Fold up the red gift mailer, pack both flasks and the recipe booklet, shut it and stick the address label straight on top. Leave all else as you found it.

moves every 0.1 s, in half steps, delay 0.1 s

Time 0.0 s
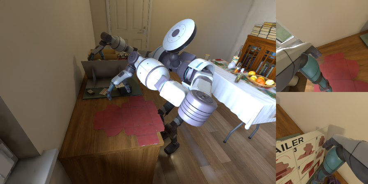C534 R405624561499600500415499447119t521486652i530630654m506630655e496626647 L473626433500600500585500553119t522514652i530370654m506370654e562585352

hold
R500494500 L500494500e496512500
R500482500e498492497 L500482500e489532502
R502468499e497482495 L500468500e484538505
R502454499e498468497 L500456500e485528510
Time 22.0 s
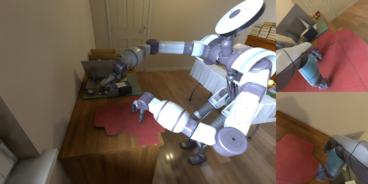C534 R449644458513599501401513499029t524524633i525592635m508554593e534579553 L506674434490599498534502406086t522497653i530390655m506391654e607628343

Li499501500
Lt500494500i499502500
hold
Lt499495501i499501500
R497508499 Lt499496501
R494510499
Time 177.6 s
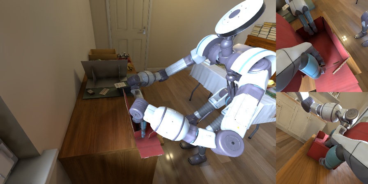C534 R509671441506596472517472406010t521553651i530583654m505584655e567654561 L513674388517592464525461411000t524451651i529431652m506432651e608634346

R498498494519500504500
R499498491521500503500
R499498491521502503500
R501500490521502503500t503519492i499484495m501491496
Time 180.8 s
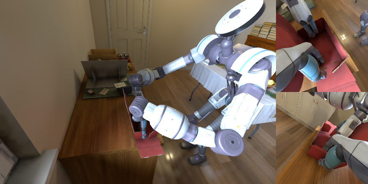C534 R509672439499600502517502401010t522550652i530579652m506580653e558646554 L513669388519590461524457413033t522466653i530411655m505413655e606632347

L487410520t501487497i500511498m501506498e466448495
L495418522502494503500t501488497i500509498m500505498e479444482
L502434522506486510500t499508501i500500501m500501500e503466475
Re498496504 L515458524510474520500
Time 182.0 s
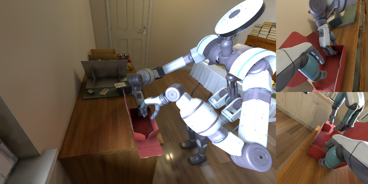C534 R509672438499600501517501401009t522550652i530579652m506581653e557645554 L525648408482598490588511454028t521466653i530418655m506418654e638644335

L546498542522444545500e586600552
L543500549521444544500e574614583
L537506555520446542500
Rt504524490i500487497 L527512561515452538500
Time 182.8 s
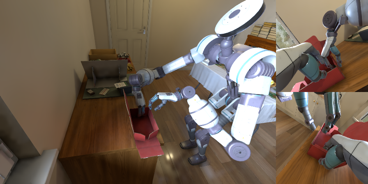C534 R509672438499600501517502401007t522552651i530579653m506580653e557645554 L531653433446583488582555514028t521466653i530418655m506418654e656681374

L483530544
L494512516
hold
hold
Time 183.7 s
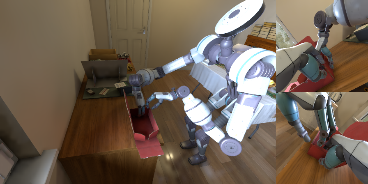C534 R509672438499600502517502401006t522552651i530578652m506580653e557645554 L529657438446583488582556514028t521466653i530418655m506418654e655683380

L500500500
hold
Rt503521491i499487497m500494499
Rt502517493i499490497m500496499 L495510496500502500500
Rt502514495i499492499m500497500 L490520488
R500504500t502512496i500493499 L489528486
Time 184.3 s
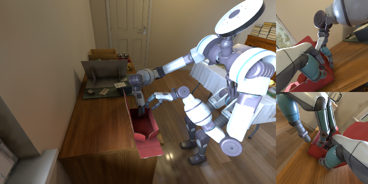C534 R509672438499600501517502401007t522552652i530579653m506580653e557645554 L528659438445583488582556513028t521466653i530418655m506418654e656683379

Rt502510497i500494499m500498500 L495528492
Ri500495498 L499534498
Rt502510496 L496540498
Rt502509496 L493540497
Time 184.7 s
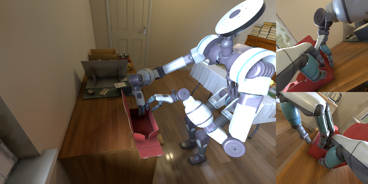C534 R509671438499600501517502401008t521552652i530579653m505581654e558645554 L529660437443581489580558513030t521466653i530413655m506418654e659683378

Rt502510497i500494499 L491538496i500507499
Le494498494
L488536496i501510498
Li501511498
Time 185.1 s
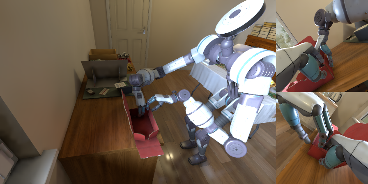C534 R509671438499600501517502401008t521552652i530579654m505581654e557645554 L529660437441580489579560513031t521466653i530412655m506418654e660683377

Rm500496499 Li501512498
Li500514498
Li500515498
Li500516498
Li500517497
Rt502509497m501497499 Li500517497
Rt501504499i500498500m500499500 Li500518496
Rt500499500i500501500m499500500 Li500519496
Rm500501500
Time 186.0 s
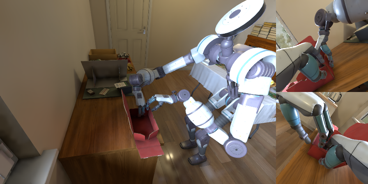C534 R509671438499600501517502401009t521551653i530580654m505581654e557645554 L529660437441580489579560514031t521466653i530413655m506418654e660683377

Li499520496
Rt501500500i500500499m500501500 Li499521495
Rt500498500i500501500m500501500
Ri500502500m500502500 Li500522494
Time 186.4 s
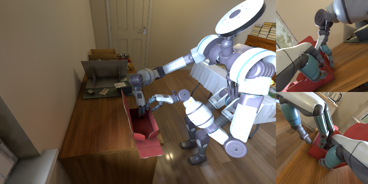C534 R510672438499600502517502401013t521549653i530583653m505583655e558645554 L529660437441580489579560513030t521466653i530414656m506418654e660683377

Rm500502499
Li500523494
hold
Rm500499500 Li499523493
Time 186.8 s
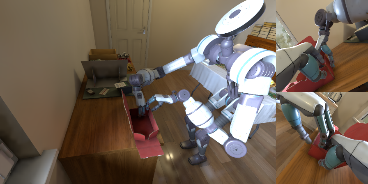C534 R510672438499600502517502401017t521548653i530584654m505586654e558645554 L528660437441580489579560514030t521466653i530415655m506418654e660683377

Li499523493
R497510499i500499500 Li499524493
R497516499t500497501i500502501m501501501
R497518499t500501501 Li500525492
R494510499i500502500
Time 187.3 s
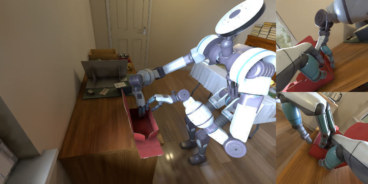C534 R510673439499600502517502401019t521547653i530586654m506586655e558646554 L528660437441580489579560513030t521467653i530415655m506418654e660683377

Rt501504500i500501500
Rt501501499i500499500m500499499 Li499526492
Rt501508497i500493499m500496499
Rt502518493i500486497m500492498
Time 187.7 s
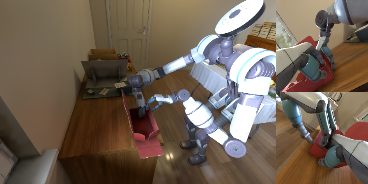C534 R510674438499600502517502401015t522550653i530585654m506586654e558646554 L528660437441580489579560514029t521467653i529416655m506418654e660683377

Rt503527488i500480495m500489497
Li500527491
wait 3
Li500528490
L496530498
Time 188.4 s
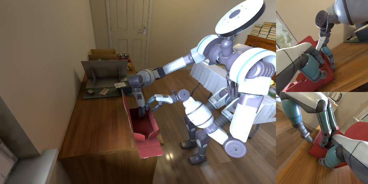C534 R509674438499600501517501401011t522552652i530583654m506584654e558646554 L528660437441580489579560513029t521467653i529416655m506418654e659683377

L499518498
L500506500i500528490
Rt503525489i499485495m500492497 L504496502
L504496502499498491500m500500501
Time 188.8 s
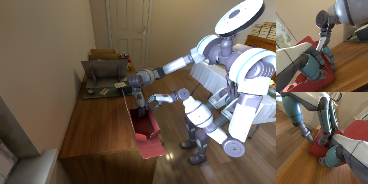C534 R509674438500600501517501401004t522555651i530578654m506581653e558646554 L528658437443582488580558514022t521467653i531430651m506418654e657683378

Li499513495
Li499505498
Li500487506
R500502500 Li500482507
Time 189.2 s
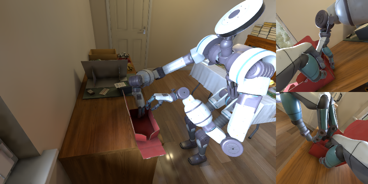C534 R509674438500600502517502402004t522555651i529579654m506581653e558646554 L529658437445583488582556514018t521466653i530439648m506418655e656683379

Li500479506
Li500480505
L496504498500500500500i500479505
Li500479505
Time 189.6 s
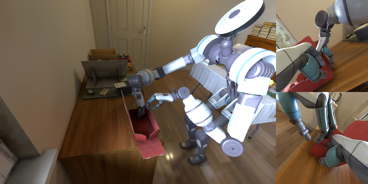C534 R508673438499600501517501401004t520555651i529578653m505581654e558646554 L529658437446583488582556514023t521466653i529428651m506418655e656683379

Li501478505
Li501477505
Li501476504
Li501475504
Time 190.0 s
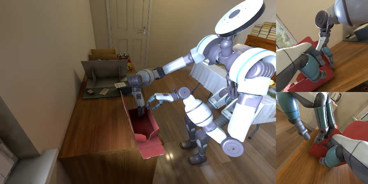C534 R508673438499600501516501401004t520555651i529578653m505581654e558645554 L530658437445583488582556514025t521466653i530424653m506418655e657683379

L491504496i501475504
Rt506522490m501492497 Li500474504
R507508500t505516494i501491498m501494498 L489506498499496506500t500503500i500471503m500497499
R504506500t505512495i501494498m501495498 L486508497496494512500i500470503
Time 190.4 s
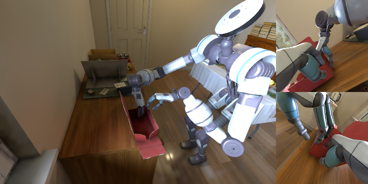C534 R508673438499600501516501401004t520555651i529578653m506581654e558645554 L530658438444582488581557514027t521467653i530421654m506417655e657683379

Rt505510497i501496499m500497499 L485512498495492518500i501469502
R506510501t504508497i500498499 L482514495496492519500i501470502m500499500e520508513
Rt505507498i500499500m500498499 L482516495497492514500i501471502e514506510
Rt505507498 Li501472502e502502506
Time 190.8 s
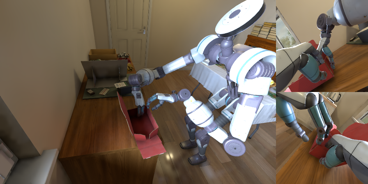C534 R508672438499600501516501401006t520554652i529578653m506581654e557645554 L529658438435574483573567515036t521469653i530412655m506414654e663685381

Rt505506498i501500501 L485514495m500501500
Rt502505498i501498500m500499500 L494516499i500511499
L502520499i499521499
L503520498i499522498
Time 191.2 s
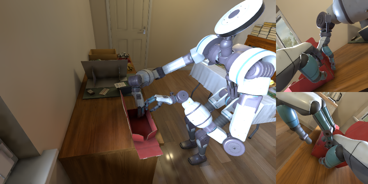C534 R508674438499600502517502401006t522554652i530580654m506581654e558645554 L527662437435574482572567516040t521469653i530403656m506415654e663685382

Rt501504499 L502522499
L500526500i500511499
Rt500504499 L500526500i500514498
Rm500498499 Li500517498
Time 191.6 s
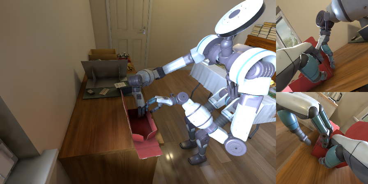C534 R509674439499600502517502401007t522554652i530580654m506582654e558645554 L527663437434573482571569516040t521469653i530403656m506415654e666686382

Li500520497
Li500522497
Li500524496
Li500526496
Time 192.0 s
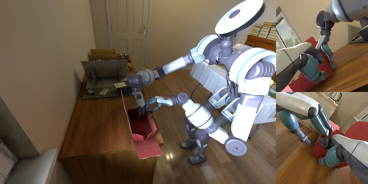C534 R509674438499600502517502401006t522554652i530580654m506582654e558645554 L527663437433572482570569516040t521469653i530404656m506415654e666686382

Li500528495
Li500529494
Li500530493
Li500531493
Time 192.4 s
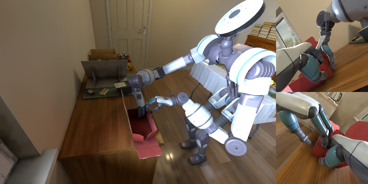C534 R509674438499600502517502401006t522554652i530580654m506582654e558645554 L527663436433572482570569516039t521469653i530406656m506415654e666686382

Rt501507497i499496499m500497499 L499520503499502491500i500533492
Rt502516493i499490497m500494498 L497498502499504491500i499534491
Rt503524489i499485495m500491497 L496472493500506488500i499534490e466486472
Ri500485495 L508452464503506479500i499530490e455472448
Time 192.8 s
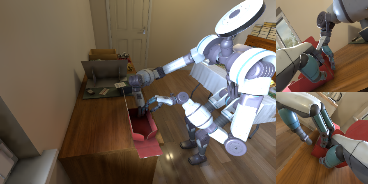C534 R509673439499600502517502401004t522555651i529579654m506581653e558645554 L527660436434573484572568515029t521469653i530424653m506415654e663685380

L519440429504504469500i500518493e452458429
Rt503522490i500485495 L520436404508502464500i500491503e448450419
L509444395510502463500t500501500i500477508m500499500e447444420
L481462391512500464500t500504500i500473507m500495500e448444426
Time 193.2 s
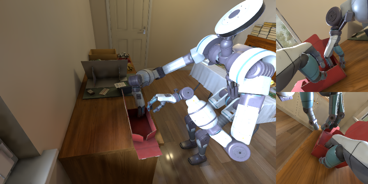C534 R509673438500600502517502401004t522556651i530579653m506581653e558646554 L531649420451587489585550516027t521469653i530430651m506415654e654676365

L453476390513500468500t500507500i500478504m500493500e449444438
L439484389515500471500e451446446
L437488391514500474500e455450453
L444492391514500477500e466452458
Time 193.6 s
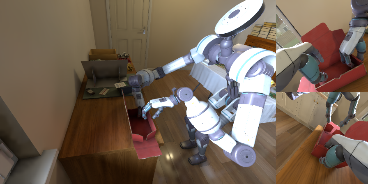C534 R508674438499600502517502401004t522556651i530579653m506581653e558645554 L521646398470596498594529520047t521476653i530408655m506408654e644665353

L456500393511500481500e481458460
R500500500 L478512398507500488500
L498526408
L511544429
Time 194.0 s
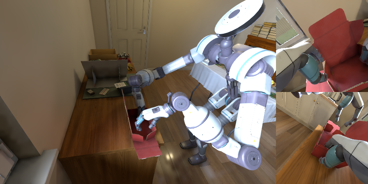C534 R508674438500600502517502401004t522556651i530579653m506581653e558645554 L516648377480598504596519521048t521476653i530408655m506408654e645658345

L511556450
L507566477
L501568497500500500500
L497556521
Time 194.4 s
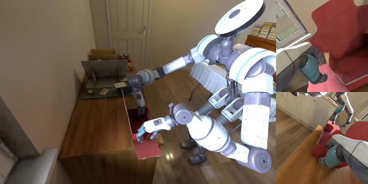C534 R508673438499600502517502401004t522556651i530579653m506581653e558645554 L518661371480598504596519521048t521476653i530408655m506408654e654660345

L493536538
L492518550
L489510554t500501500i500499500m500499500
L491504546t500503500i500496500m500497500
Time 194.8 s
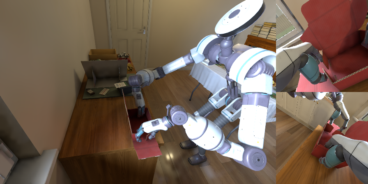C534 R508673439499600502517502401004t522556651i530579653m506580653e558645554 L516666380480598504596519521048t521476653i530408655m506408654e652665350

L494502535t501504500
L497502525i501496500
L496502524t501503501m500499500
Rt502522490 L496502524t502506501i501495500m500496500
